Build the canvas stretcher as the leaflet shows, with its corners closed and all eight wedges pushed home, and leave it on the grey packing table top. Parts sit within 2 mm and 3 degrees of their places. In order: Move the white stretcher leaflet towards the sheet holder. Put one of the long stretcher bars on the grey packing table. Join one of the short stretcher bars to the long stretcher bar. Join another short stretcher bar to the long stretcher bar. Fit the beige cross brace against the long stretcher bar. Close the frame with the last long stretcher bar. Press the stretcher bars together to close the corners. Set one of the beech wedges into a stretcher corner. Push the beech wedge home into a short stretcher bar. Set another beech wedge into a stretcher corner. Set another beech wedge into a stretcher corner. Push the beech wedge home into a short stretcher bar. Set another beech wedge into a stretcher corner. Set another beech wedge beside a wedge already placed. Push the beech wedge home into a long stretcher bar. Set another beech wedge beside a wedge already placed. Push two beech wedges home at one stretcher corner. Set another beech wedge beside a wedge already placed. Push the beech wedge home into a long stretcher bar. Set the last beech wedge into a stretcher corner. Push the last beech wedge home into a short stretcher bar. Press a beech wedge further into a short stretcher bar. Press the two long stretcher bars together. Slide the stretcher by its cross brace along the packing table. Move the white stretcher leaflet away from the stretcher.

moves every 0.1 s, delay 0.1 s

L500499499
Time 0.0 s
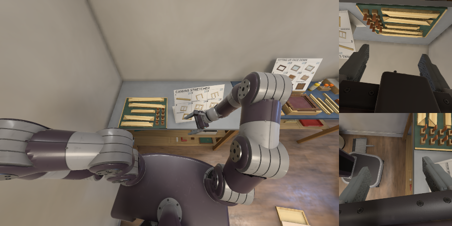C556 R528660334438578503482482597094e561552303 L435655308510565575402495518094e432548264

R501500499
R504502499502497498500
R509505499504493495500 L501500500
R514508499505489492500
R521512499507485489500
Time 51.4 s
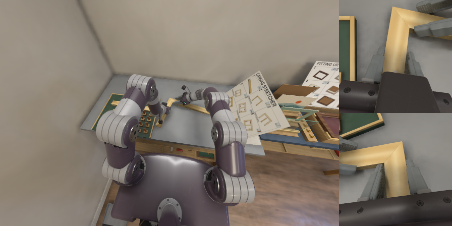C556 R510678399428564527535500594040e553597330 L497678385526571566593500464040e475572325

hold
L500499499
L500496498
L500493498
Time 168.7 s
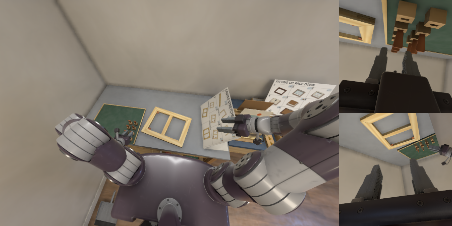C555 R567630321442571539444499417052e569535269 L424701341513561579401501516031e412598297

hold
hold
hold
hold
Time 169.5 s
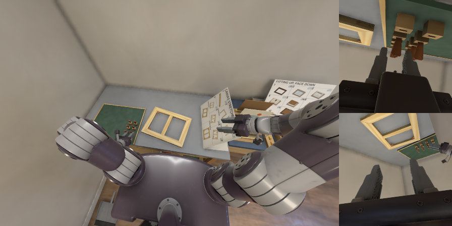C556 R567631321442571539444499417052e569535269 L424703340512561578401501515031e412599297

hold
hold
L500502501
L500504504500500501500
L500506506
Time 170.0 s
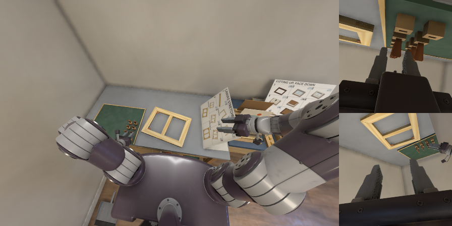C556 R567631321442571539444499417052e569535269 L424704342512561579401501515031e412600298

L500506506500500501500
L500505504
L500504503
hold
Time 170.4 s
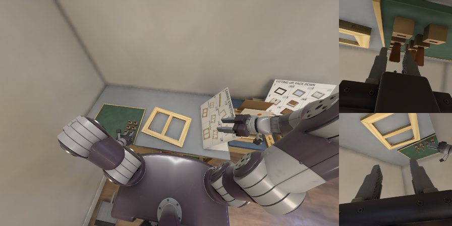C556 R567631321442571539444499417052e569535269 L424706344512561579401500515031e413603300

L500500500
hold
L500499499500500500469
hold
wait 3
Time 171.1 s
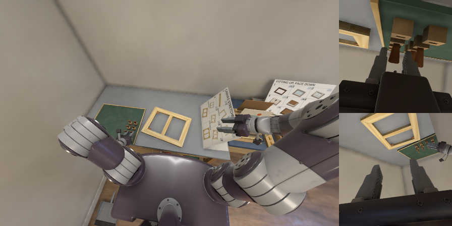C556 R567631321442571539444499417052e569535269 L424707344512561579401500515031e413603300

hold
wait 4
L501494500
L501488500
L501482499
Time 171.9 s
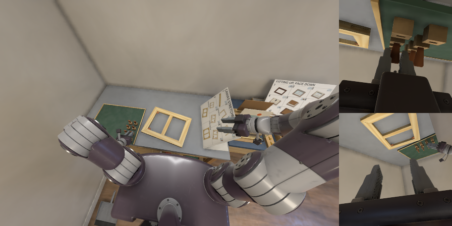C556 R567631321442571539444499417052e569535269 L424705344512561578401500515019e413600300

L501477499
L501471500500501501500
L503468501500503502500
L514474504501513509500
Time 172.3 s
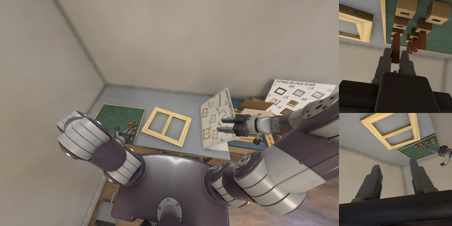C556 R567631321442571539444499417052e569535269 L424694344511561578401499515019e415588299

L525483508503524517500
L531492510504529521500
L532498510504530522500
L532500509505531522500
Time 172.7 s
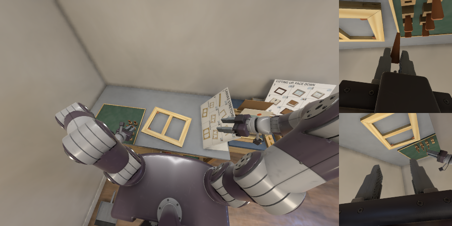C556 R567631321442571539444499417052e569535269 L435688347521563575416474547019e423583304

L532500509506531522500
L532500508507531521500
L532500508508532520500
L532499509509532520500
